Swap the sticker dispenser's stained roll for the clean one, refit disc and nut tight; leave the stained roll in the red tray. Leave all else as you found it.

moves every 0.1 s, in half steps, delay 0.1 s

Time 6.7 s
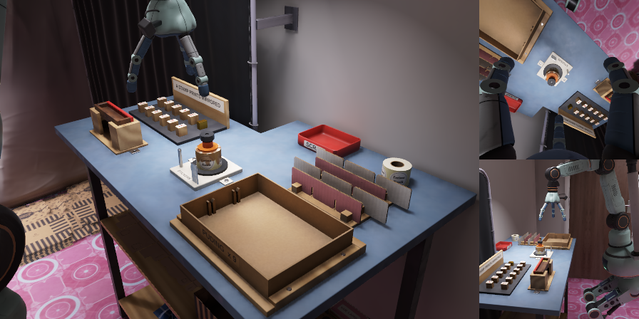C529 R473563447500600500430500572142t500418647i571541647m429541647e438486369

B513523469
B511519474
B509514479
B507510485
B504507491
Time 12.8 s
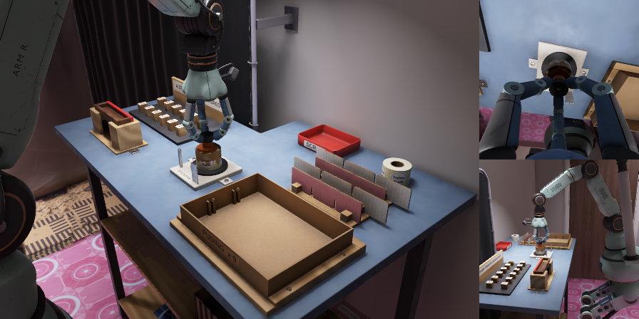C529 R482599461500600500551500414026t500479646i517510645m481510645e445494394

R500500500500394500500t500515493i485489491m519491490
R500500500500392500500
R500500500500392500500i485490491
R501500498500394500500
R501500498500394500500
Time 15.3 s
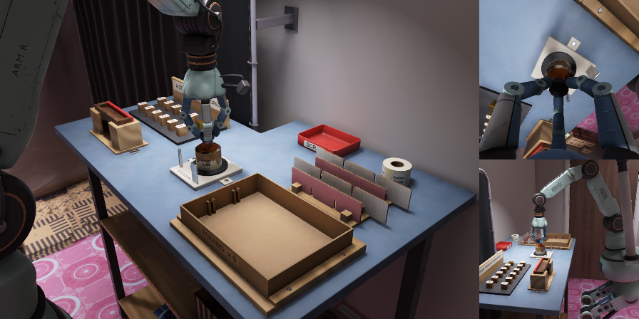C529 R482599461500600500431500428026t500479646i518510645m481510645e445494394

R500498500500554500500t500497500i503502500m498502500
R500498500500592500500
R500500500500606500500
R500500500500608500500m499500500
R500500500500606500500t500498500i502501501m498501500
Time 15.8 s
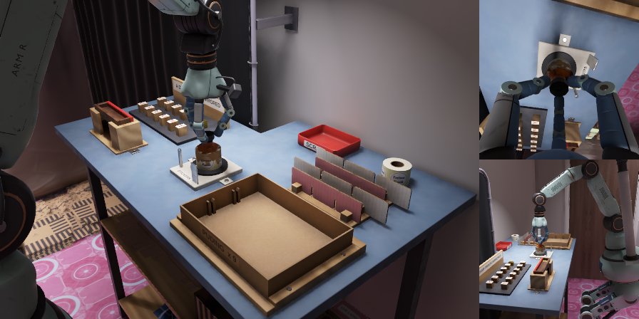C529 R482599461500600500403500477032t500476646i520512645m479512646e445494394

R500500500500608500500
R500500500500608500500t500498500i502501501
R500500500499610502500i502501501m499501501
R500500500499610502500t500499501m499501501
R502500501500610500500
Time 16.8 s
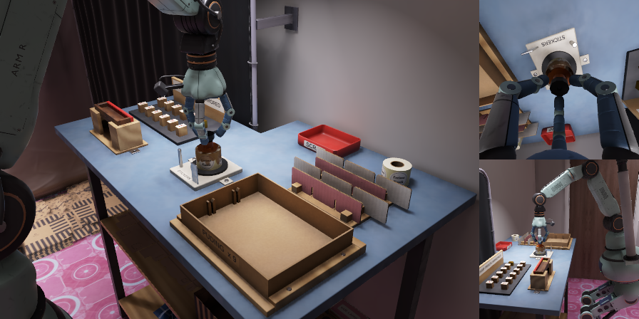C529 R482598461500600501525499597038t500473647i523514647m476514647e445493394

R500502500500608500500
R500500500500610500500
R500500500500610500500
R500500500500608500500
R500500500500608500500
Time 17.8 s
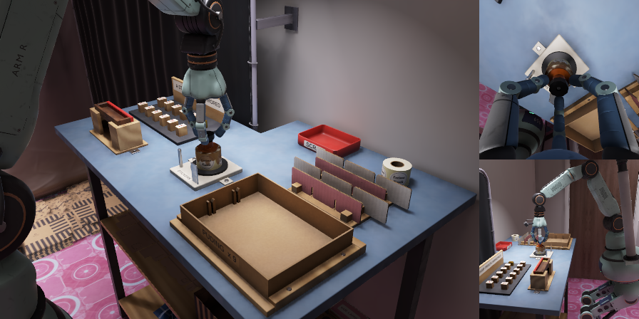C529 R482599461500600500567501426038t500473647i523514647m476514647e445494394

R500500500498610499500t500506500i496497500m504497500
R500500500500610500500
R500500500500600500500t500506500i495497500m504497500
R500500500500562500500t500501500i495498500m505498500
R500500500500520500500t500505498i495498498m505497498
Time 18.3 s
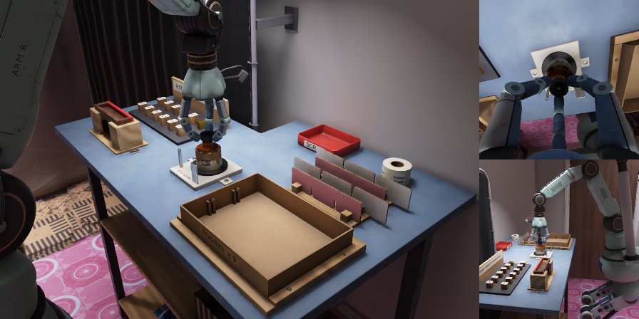C529 R482599461500600500478500403029t500478647i519511647m480511647e445494394

Rt500511495i488494494m512493494
Rt500517492i481490489m518488489
R500500500500492500500t500517492i481489489m519488489
R500498500500454500500i481490489
R500498500500412500500
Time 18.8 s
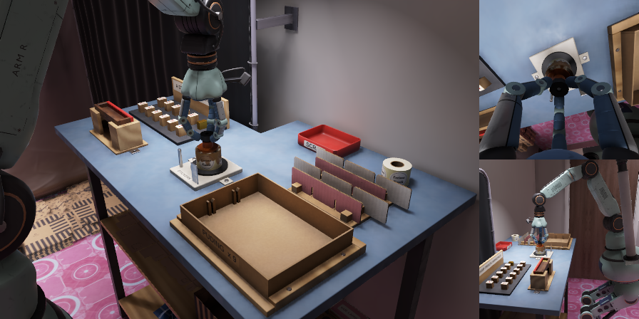C529 R482599461500600500476500403025t500480646i518510646m482511646e445494394

R500498500501394498500
R500498500501390498500i483489490
R500498500500388500500
R500498500500390500500
R500498500500392500500
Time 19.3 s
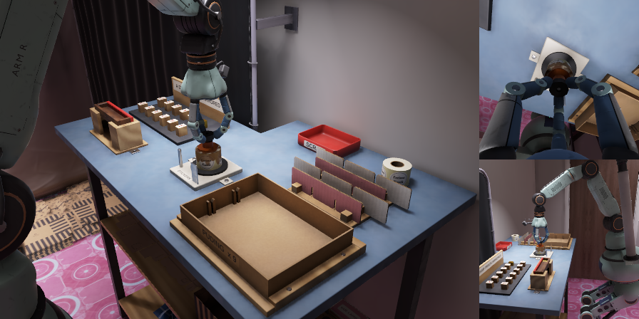C529 R482599461500600500572500430025t500480646i517510646m481510646e445494394

R501498498500388500500
R501498498500390500500
R501498498500392500500
R501498498500392500500
R501498498500388500500
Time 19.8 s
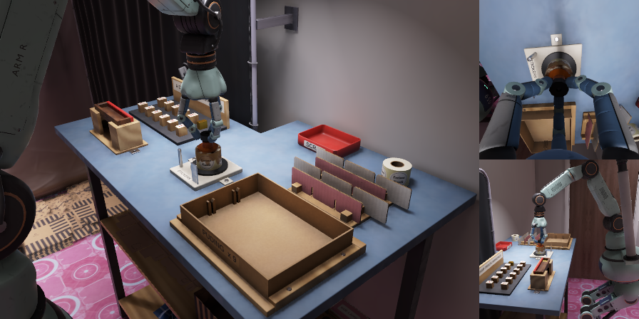C529 R482599461500600500596500527025t500480646i517510646m482510646e445494394

R502498501500390500500
R502498501500390500500
R503498499500390500500
R503498499500390500500
R502498501502390501500
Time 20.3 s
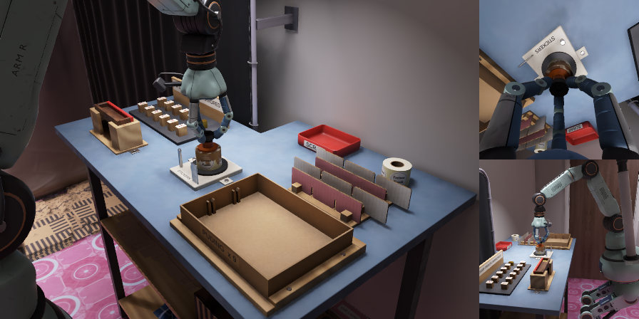C529 R481599461500600500524500597025t500480646i518510646m482510646e445494394

R502498501502392501500
R502498501500390500500
R502498501500388500500
R502498501500388500500
R502498501501388498500
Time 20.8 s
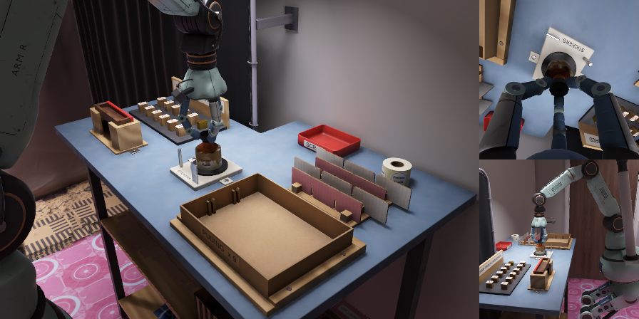C529 R482599461500600500437500578025t500480646i518510646m482510646e445494394

R502498501501390498500i483488490
R500498500500390500500
R500498500500392500500
R500498500502392501500
R500498500500392500500
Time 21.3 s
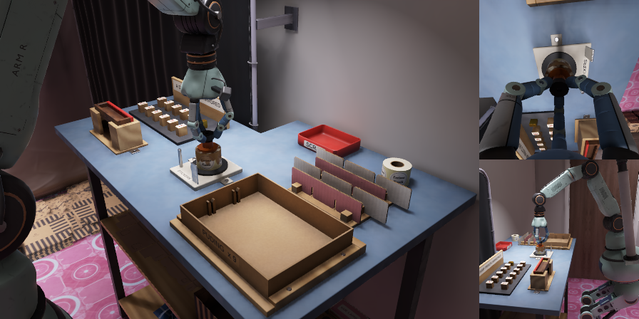C529 R482599461500600500403500474025t500480646i518510646m482511646e445494394

R500498500500398500500t500512495i487491493m514491493
R500498500500446500500t500504498i495497498m505497498
R500498500500500500500t500499500i501501500m499501500
R500498500500554500500t500497500i503501500m498502500
R500500500500592500500t500495500i504502500m496502500
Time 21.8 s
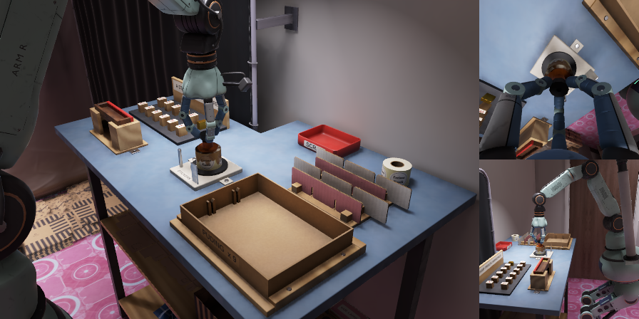C529 R482598461500600500425500434028t500478647i519511646m481512647e445494394

R500500500500606500500t500494500i504503500m495502500
R500500500500608500500t500496500i504503500
R500500500500606500500i502502500m498501500
R500500500499610502500
R500500500499608502500
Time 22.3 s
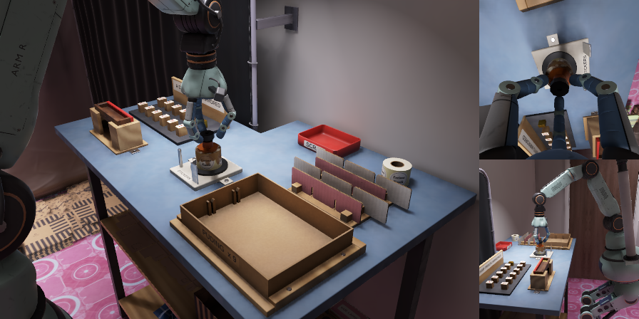C529 R482598461500600501402500518039t500472647i524513646m476514647e445493394

R500502500500606500500
R500500500498606499500
R500500500500608500500
R500500500500608500500
R500500500499606502500
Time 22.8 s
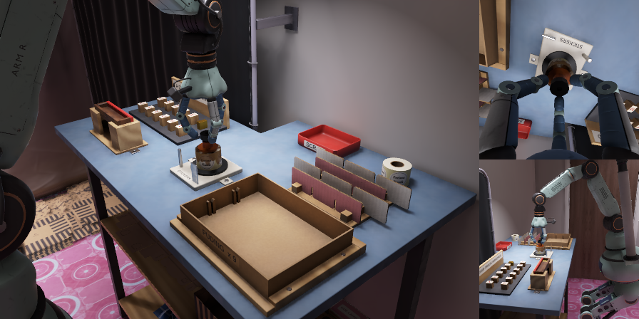C529 R482598461500600500474500597039t500472647i524514646m476514647e445493394

R500500500499608502500
R500500500500608500500
R500500500500610500500
R500500500500608500500
R500500500500608500500
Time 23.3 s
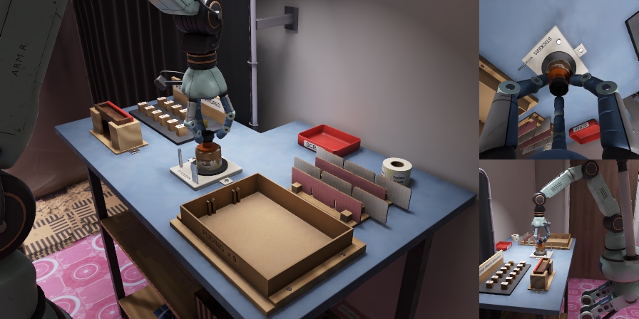C529 R482598461500600500561500579039t500472647i524514646m476514647e445494394

R500500500500606500500
R500500500500610500500
R500500500500608500500
R500500500500608500500
R500500500500608500500
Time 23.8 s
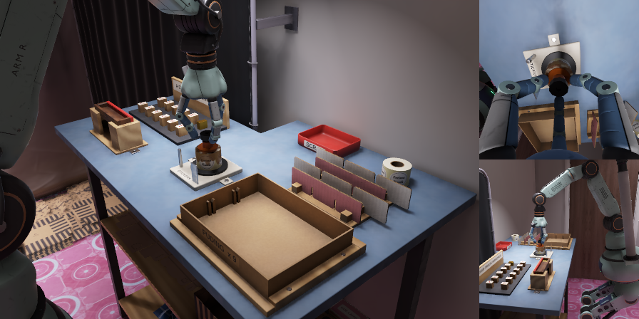C529 R482598461500600500599500488039t500472647i524514646m476514647e445494394

R500500500500608500500
R500500500499606502500
R500500500499608502500
R500500500500608500500t500505500i496498500m504497500
R500500500498606499500
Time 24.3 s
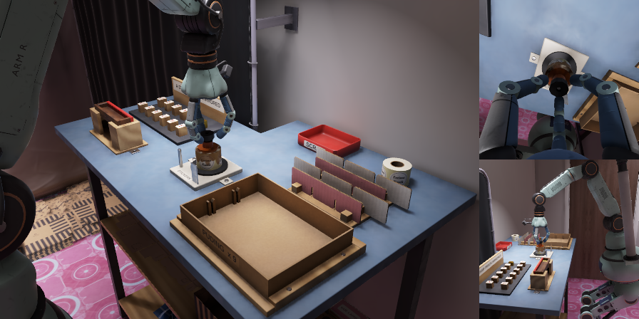C529 R482598461500600500531500405039t500473647i524514646m476514647e445494394

R500500500498600499500t500505500
R500500500500564500500t500505500i496498500m504498500
Ri496498500m504498500
Rt500501500i500499500m501500500
Rt500506497i493496497m508495496
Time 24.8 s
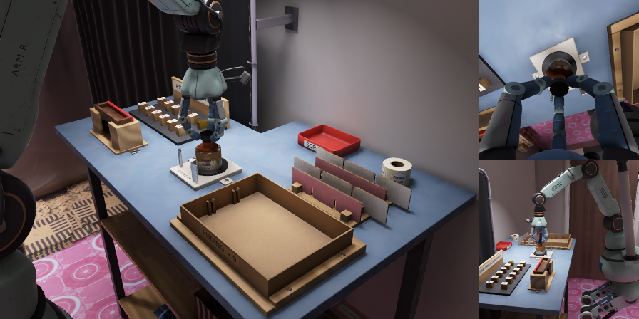C529 R482598461500600500474500403028t500478647i519511647m480511647e445494394

R500500500500492500500t500513494i486492492m515491492
R500500500500454500500t500517492i480489489m520488488
R500500500500412500500m519489489
R500498500500396500500i483489490
R500498500500390500500
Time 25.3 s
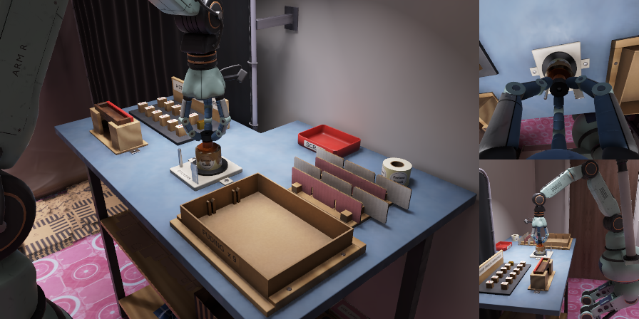C529 R482599461500600500508500400025t500480646i517511646m481510646e445494394

R500498500501392498500
R501498498502390501500
R501498498502390501500
R500498500500390500500
R500498500500390500500
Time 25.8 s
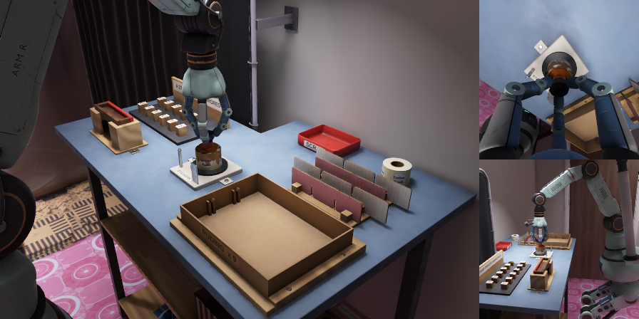C529 R482598461500600501594500466025t500480646i518511645m481510646e445494394

R500498500500388500500
R503498499501392498500
R503498499500392500500
R502498501500390500500
R502498501500388500500
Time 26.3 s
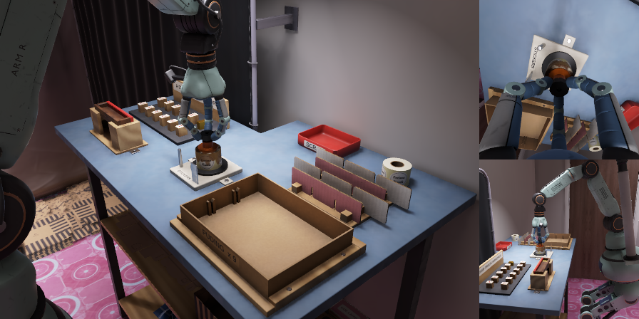C529 R481598461500600500583500555025t500480646i518510646m482510646e445494394

R500498500502388501500
R502498501502392501500
R502498501500392500500
R502498501501388498500
R502498501501390498500
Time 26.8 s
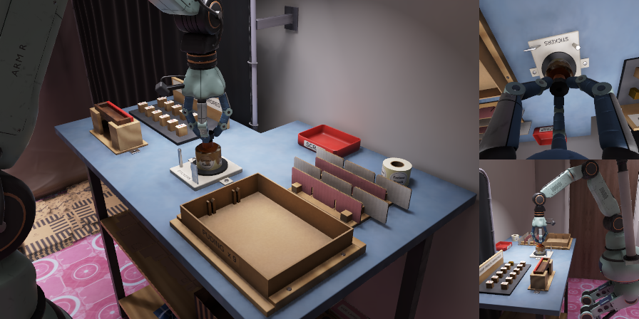C529 R482598461500600500494500600025t500480646i518510646m482510646e445494394

R500498500500390500500
R500498500500392500500
R500498500500392500500
R500498500500390500500
R500498500500390500500
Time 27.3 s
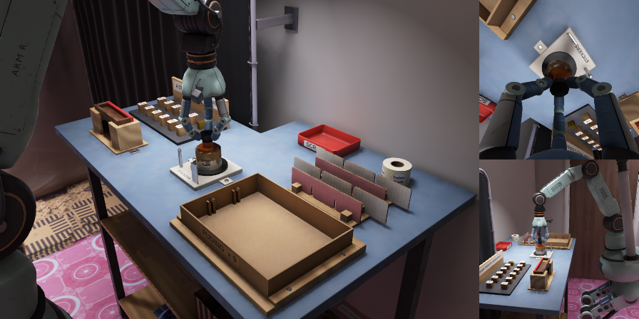C529 R482598461500600500407500536025t500480646i518511646m482510646e445494394

R500498500502388501500
R500498500502390501500
R500498500500392500500i483488490m518490490
R500498500500398500500t500512494i487491493m514492493
R500498500500444500500t500504498i496497498m505497498
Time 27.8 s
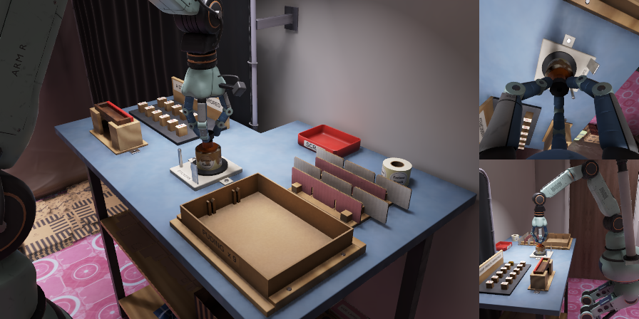C529 R482598461500600500422500438025t500480646i518510646m482510646e445494394

R500498500500502500500t500499500i501501500m499500500
R500498500500554500500t500497500i503502500m497502500
R500500500500590500500t500496500i503502500m496502500
R500500500500608500500
R500500500500610500500
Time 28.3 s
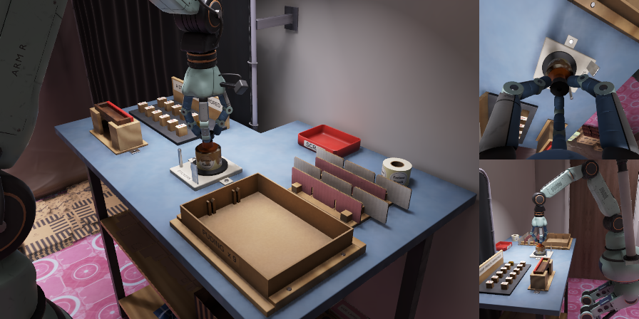C529 R482598461500600500406500467033t500476646i521512646m478512646e445493394

R500500500500606500500t500498500i501501500
R500500500500610500500t500498500i501501500
R500500500499608502500t500498500m499501500
R500500500499610502500i501501500
R500502500498608499500
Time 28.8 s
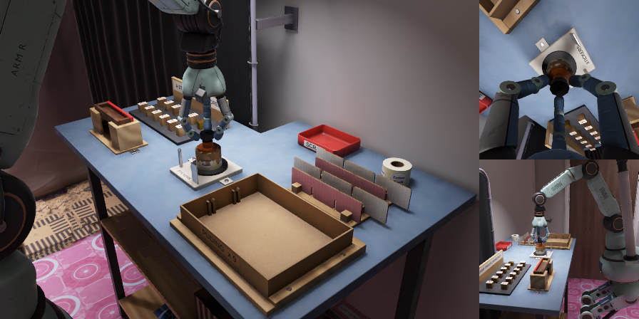C529 R482598461500600501423499563037t500473646i523513646m477513646e445493394

R500500500498610499500
R500500500500610500500
R500500500500608500500
R500500500500608500500
R500500500500608500500
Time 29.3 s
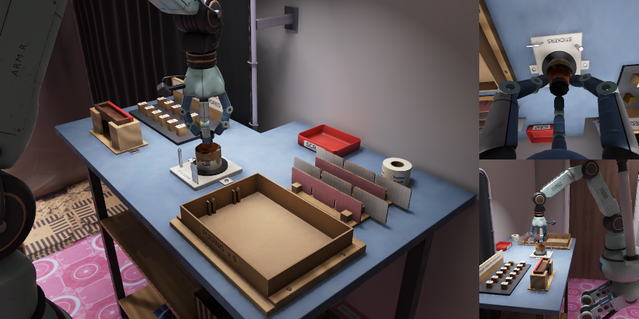C529 R482598461500600500505500600038t500473646i523514646m476514646e445494394

R500500500500606500500
R500500500500608500500
R500500500500606500500
R500500500500608500500
R500500500500610500500
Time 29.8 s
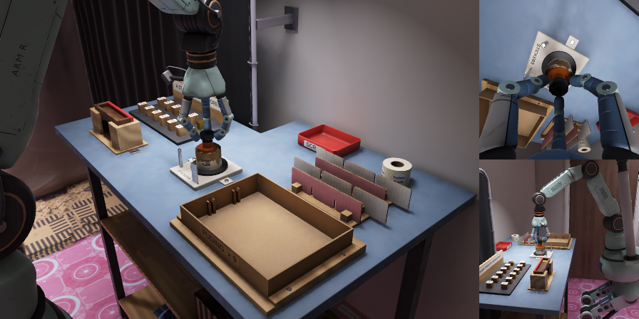C529 R482598461500600500592500539038t500473646i523514646m476514646e445494394

R500500500500608500500
R500500500500608500500
R500500500500608500500
R500500500500610500500
R500500500500606500500
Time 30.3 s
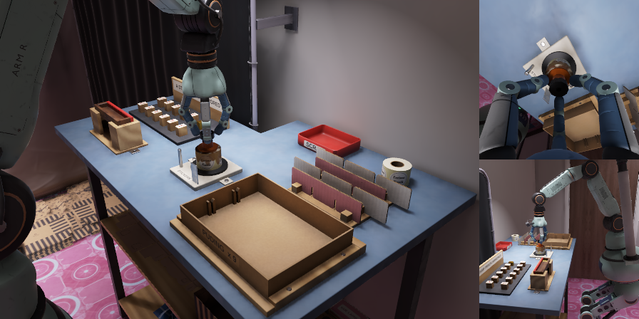C529 R482598461500600500586500449038t500473646i523514646m476514646e445494394

R500500500500608500500
R500500500500608500500t500504500i497498500m504498500
R500500500500610500500
R500500500500602500500t500504500
R500500500500564500500t500504500i497498500m504498500
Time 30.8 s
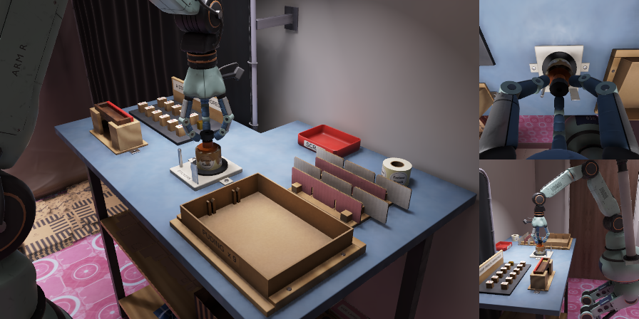C529 R482598461500600500492500400032t500476646i521513646m479512646e445494394

R500500500498522499500t500504500m504497500
Ri497498500m501499500
Rt500501500i499499501
R501500498500492500500t500506497i493496497m508495496
R501500498502454501500t500512495i486492493m516490492
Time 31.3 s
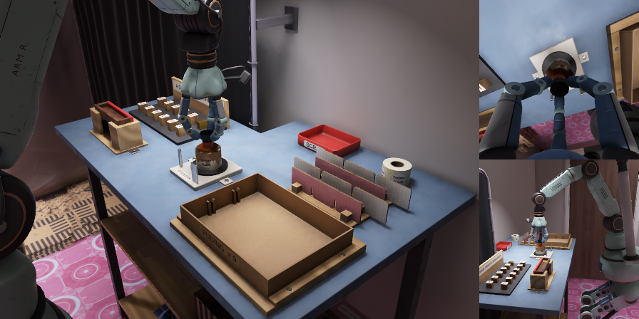C529 R482598461500600500473500404029t500479647i519512647m480512647e445494394

R500500500502412501500
R500500500500394500500i488492494m515492493
R500500500500390500500i488492493m516492492
R500500500500390500500t500513494i486491492m517491491
R500498500501388498500t500515493i484490491m519490490
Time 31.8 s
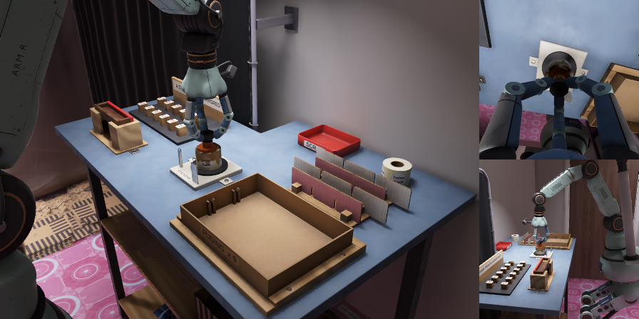C529 R482598461500600500547500412026t500479646i518511646m481511646e445494394

R500498500500388500500t500516492i483490490m520489489
R501500498500388500500
R501500498502392501500i483489490
R500498500502390501500
R502498501500388500500
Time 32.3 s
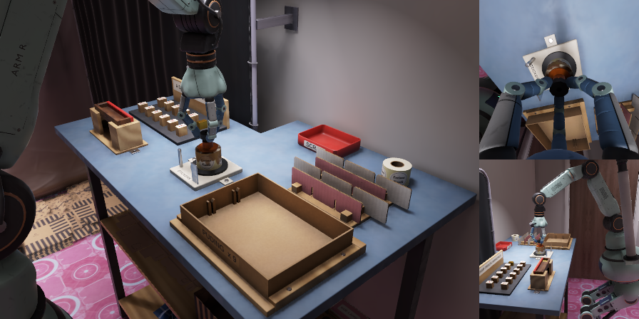C529 R481598461500600500600500507025t500480646i518510646m482511646e445493394

R502498501500392500500
R502498501500390500500
R502498501500390500500
R500498500500392500500
R500498500502390501500
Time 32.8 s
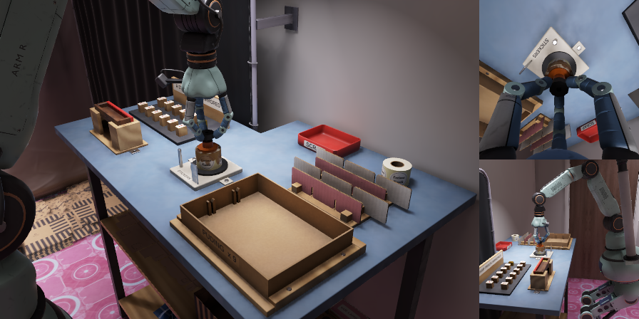C529 R482598461500600500554500584025t500479646i518510646m482511646e445494394

R502498501502392501500
R502498501501388498500
R500498500501390498500
R500498500500390500500
R500500500500390500500
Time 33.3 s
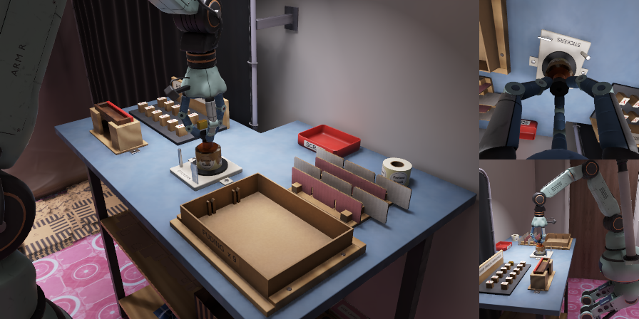C529 R482598461500600500445500584025t500480646i518510646m483511646e445493394

R500498500500388500500
R500498500500388500500i481490490m518488490
R500500500500388500500
R500498500500392500500
R500498500500392500500
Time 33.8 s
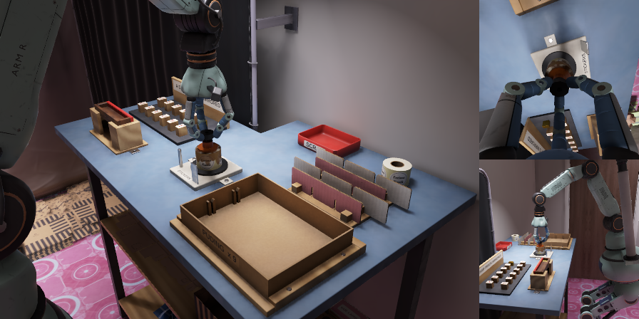C529 R482598461500600500400500494025t500480646i518511646m482511646e445493394

R500498500500392500500
R500498500500400500500t500512495i486492493m514491493
R500500500500444500500t500504498i495497498m505497498
R500500500500500500500t500499500i501500500m499501500
R500500500500550500500t500497500i503501500m498502500
